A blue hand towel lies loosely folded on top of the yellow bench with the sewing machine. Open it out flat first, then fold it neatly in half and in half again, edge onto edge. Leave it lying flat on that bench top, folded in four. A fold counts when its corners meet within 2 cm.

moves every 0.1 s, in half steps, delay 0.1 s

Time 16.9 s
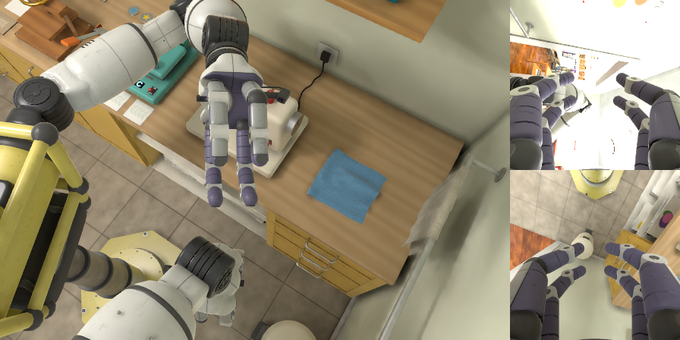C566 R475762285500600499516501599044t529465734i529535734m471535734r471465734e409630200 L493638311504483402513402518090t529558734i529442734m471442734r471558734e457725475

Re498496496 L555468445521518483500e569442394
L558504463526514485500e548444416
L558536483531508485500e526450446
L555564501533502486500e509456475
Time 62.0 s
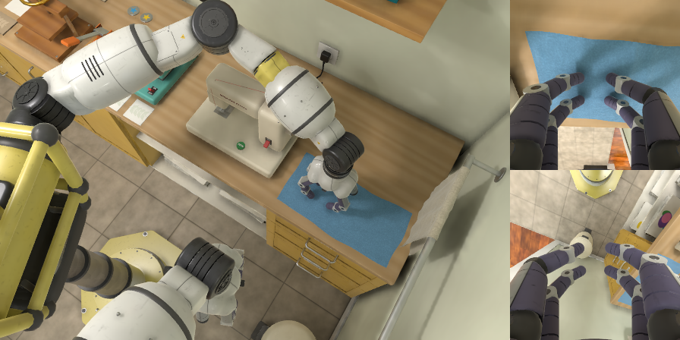C566 R476763286501600501513499599045t529464735i529535734m471535734r471465734e410630200 L555822371500600500585500447047t529536735i529464735m471462735r471535734e471699443

R548520528504476490500 L521466498i500500499m500502500
R557524535505470487500 L537474496500502500500i500501499
R565526538507468484500 L552494494
R568530539508466484500 L560504495500502500500i500501500
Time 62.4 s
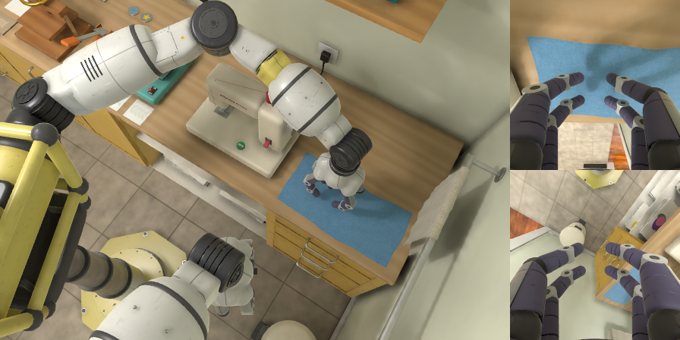C566 R488767293509600505492496600046t529464735i529536734m471536734r471464734e417636202 L563817370499600500584500447047t529536735i529464734m471463735r471535734e473700439

R568528539510466483500 L560504495
R565526538510466481500 L558502494
R565526538510468481500 L552502494
R568528539510468481500 L539502495
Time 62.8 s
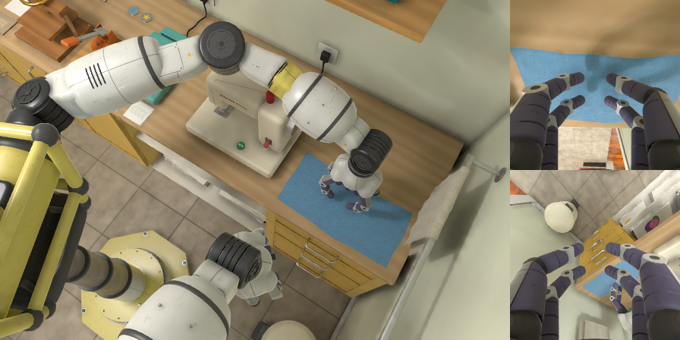C566 R502773302517598513467493594046t529464735i529536734m471536734r471464734e425646202 L574817369498600499584501446046t529536735i529464734m471464735r471535734e477706428

R570528538510466481500 L527502498501502497500
R568528539510466481500
R568528539510468481500
R570528538510468481500 L500500500
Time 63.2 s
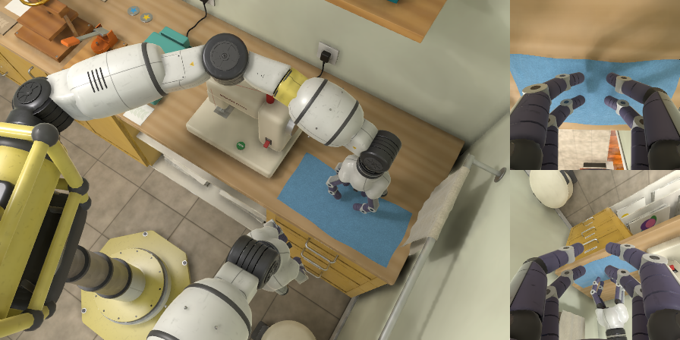C566 R517779311523595523444493582046t529464735i529536734m471536734r471464734e433658202 L578817368499600500584501445046t529536735i529464734m471464735r471536734e478708424

R569528537510468481500 L500500500501500497500
R570528538510468481500 L500500500
R570532540510468483500
R575538545508472484500
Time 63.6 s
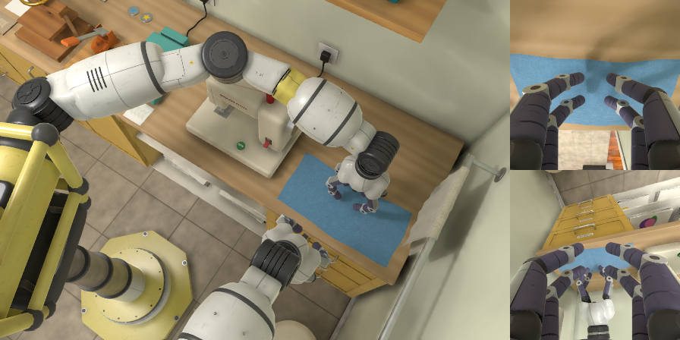C566 R531784319525591534425496566046t529464735i529536734m471536734r471464734e441674201 L578817368500600500584500445046t529536735i529464734m471464735r471536734e478707425

R579550550508476484500
R575558556507482486500
R570564556505490491500
R567568559
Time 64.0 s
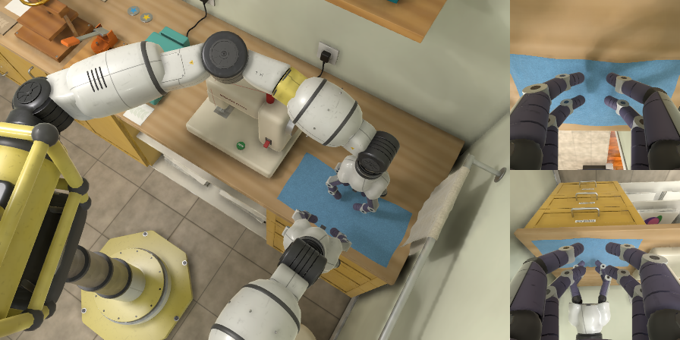C566 R547795331524588542416498553046t529464735i529536734m471536734r471464734e449694210 L578817368500600500584500445046t529536735i529464734m471464735r471536734e478707425

R567572557501502493500
R559568554
R552558548
R539542536
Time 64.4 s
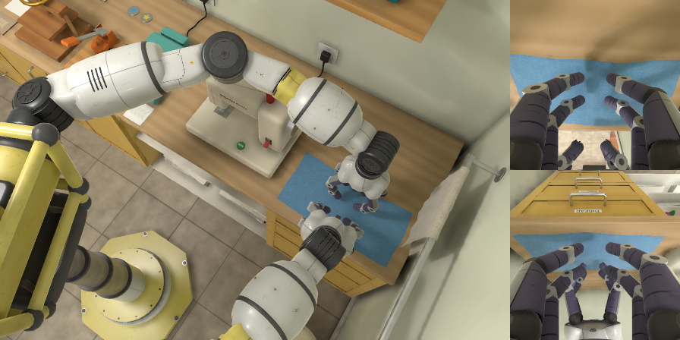C566 R559809341524587542415498553046t529464735i529536734m471536734r471464734e453711228 L578818368500600500584500445046t529536735i529464734m471464735r471536734e478707425

R527528524
R515512509
hold
hold
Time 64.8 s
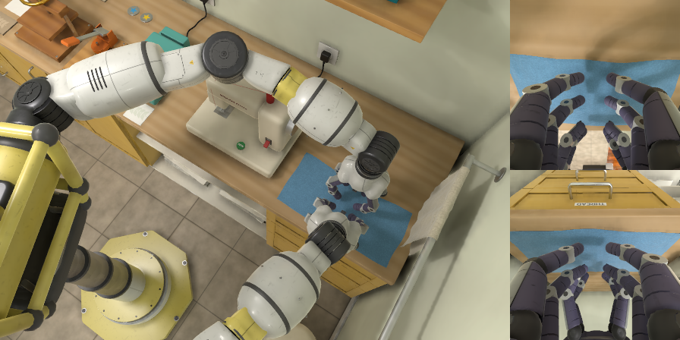C566 R562813345526587542416500554046t529464735i529536734m471536734r471464734e453716234 L578817368500600500584500445046t529536735i529464734m471464735r471536734e478707425

hold
hold
R501508502 L500506500500498500500e500494496
R501516502 L501514502e500498496
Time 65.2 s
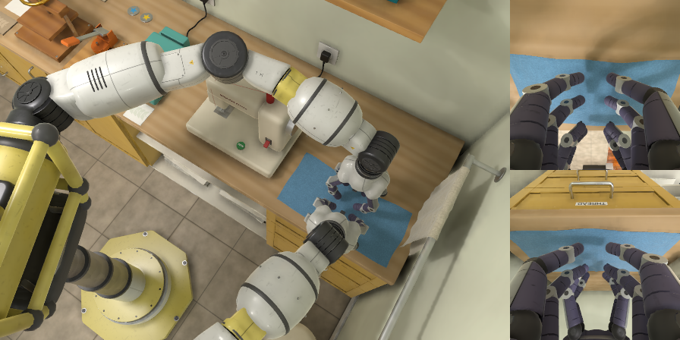C566 R563814345527587542416500554046t529464735i529536734m471536734r471464734e453715234 L578818369500600500584500446046t529536735i529464734m471464735r471536734e478707425

R503522501 L503516501e501506497
R504524500 L503518501500498500500
R503522501 L502516499
R501520502 L500514500499498498500
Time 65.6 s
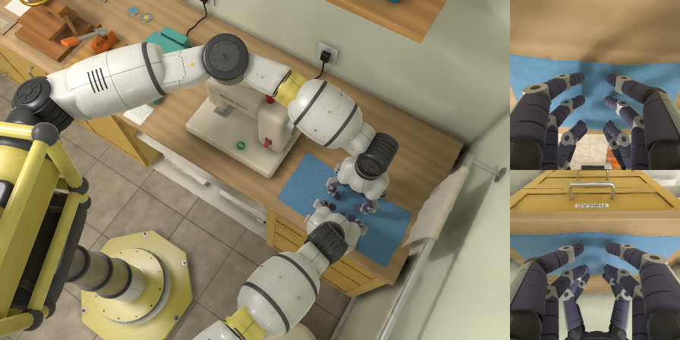C566 R563818345527587542416500554046t529464735i529536734m471536734r471464734e453719235 L578821369500600500585500447046t529536735i529464734m471464735r471536734e478709424

L501510502
hold
L500504500
Ri500500501
hold
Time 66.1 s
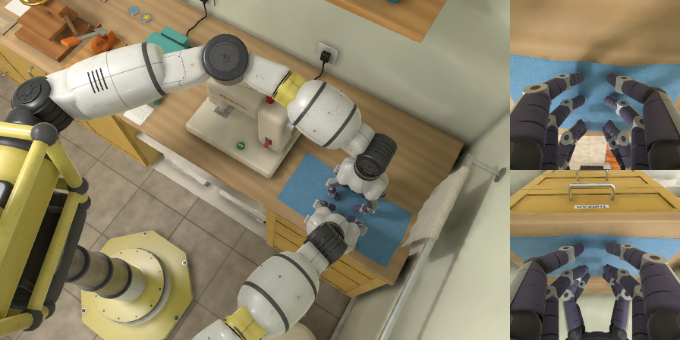C566 R563818345527587542416500554045t529464734i529536734m471536734r471464734e453719236 L578822369500600500585500447046t529536735i529464734m471464735r471536734e478709424

R500508500502500499500
Ri500501501 L500506500m500500499
L500508500
Rt500504500i500496501m500496500r500504500 Lt500495500i500504500m500505500r500496500
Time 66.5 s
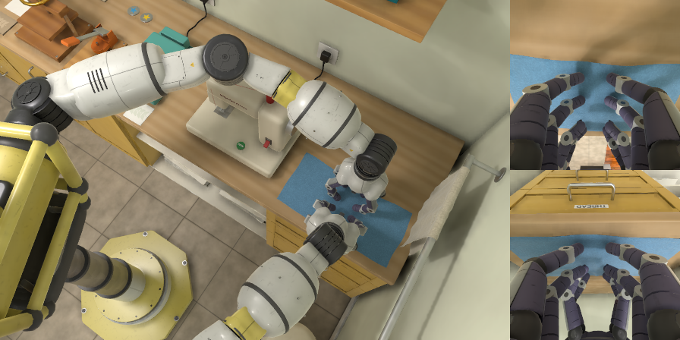C566 R563818345527586542416500554045t529464734i529535734m471536734r471464734e453719235 L578822369500600500585500447046t529536735i529465734m471464734r471535734e478709424

Lm500504500
R502508499t500505500i500495500m500496500r500504500 Lt500495500
Rt500505500i500495500m500496500r500504500 L500508500t500495500i500504500m500504500r500496500
Ri500494500m500496500r500504500 Lt500495500i500504501r500496501
